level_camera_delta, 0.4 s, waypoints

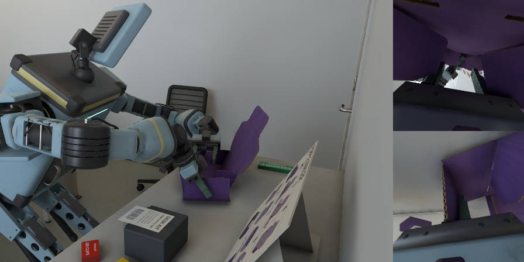R 52 473 908, 55 84 -2, 4 -1 100, 7. L 44 445 1117, -10 33 -94, 99 -3 -11, 63. Base. Camera 510, 1 29 96, 100 -4 0

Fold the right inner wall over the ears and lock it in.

R500525499500500500502 L500504500500500501500 B500500500
